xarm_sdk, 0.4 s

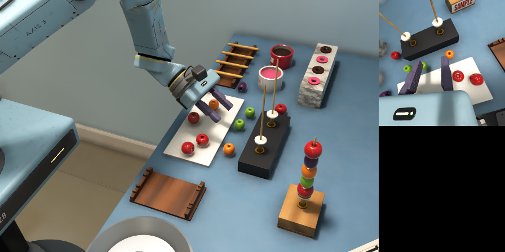R 465 351 87, 84 -18 -51, -21 -98 0, 40. Camera 739 -334 740, -33 66 -68, 91 40 -5
arm.set_servo_cartesian([464.9, 351.5, 86.8, -180.0, -59.4, -12.0])
arm.set_gripper_position(472)

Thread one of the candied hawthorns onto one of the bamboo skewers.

arm.set_servo_cartesian([389.1, 371.8, 74.5, -180.2, -41.6, -12.2])
